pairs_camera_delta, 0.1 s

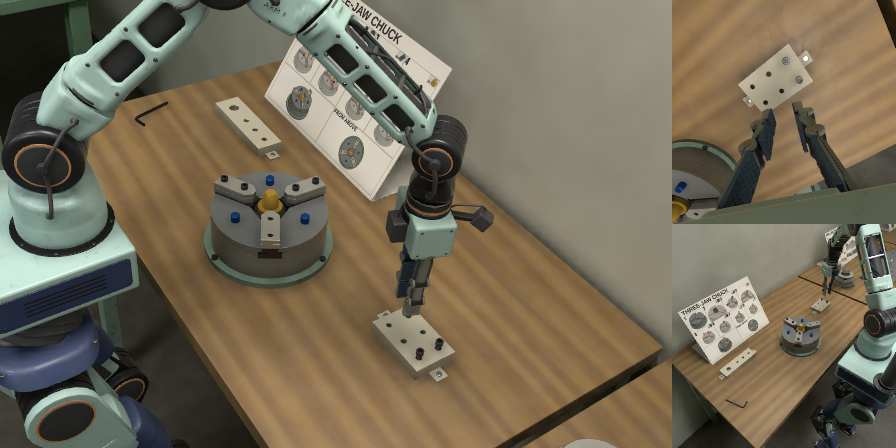R 111 108 1273, -9 74 66, 21 66 -72, 27. Base. Camera 1049, 8 -75 -66

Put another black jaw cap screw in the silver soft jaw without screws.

position x=+23 y=+46 z=+8 rotation rx=+1.1 ry=-11.3 rz=-10.6 | base forward=+0 left=+0 turn_left=+0.0
